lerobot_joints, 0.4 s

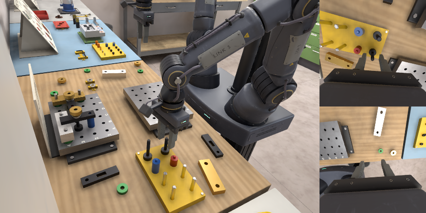R joints -12 -10 -18 115 -24 74 0, 301 -326 198, -1 1 -100, 0 -100 -1, 50. L joints -10 29 -4 104 -24 53 31, 450 187 73, 0 1 -100, 16 -99 -1, 38. Torso joints 528. Base. Camera 733 600 540, -42 -70 -57, -88 46 8
{"right_j1.pos": -11.5, "right_j2.pos": -10.3, "right_j3.pos": -18.4, "right_j4.pos": 114.7, "right_j5.pos": -23.7, "right_j6.pos": 74.3, "right_j7.pos": -0.4, "right_grip.pos": 46, "left_j1.pos": -9.7, "left_j2.pos": 28.7, "left_j3.pos": -3.6, "left_j4.pos": 103.7, "left_j5.pos": -23.5, "left_j6.pos": 52.6, "left_j7.pos": 31.0, "left_grip.pos": 34, "t1.pos": 528.3, "forward.pos": 0.0, "left.pos": 0.0, "turn_left.pos": 0.0}

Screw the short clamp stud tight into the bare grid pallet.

{"right_j1.pos": -6.7, "right_j2.pos": -10.2, "right_j3.pos": -26.5, "right_j4.pos": 115.3, "right_j5.pos": -25.1, "right_j6.pos": 68.9, "right_j7.pos": -11.6, "right_grip.pos": 46, "left_j1.pos": -9.7, "left_j2.pos": 28.7, "left_j3.pos": -3.5, "left_j4.pos": 103.7, "left_j5.pos": -23.5, "left_j6.pos": 52.6, "left_j7.pos": 30.9, "left_grip.pos": 34, "t1.pos": 528.3, "forward.pos": 0.2, "left.pos": -0.1, "turn_left.pos": 0.0}
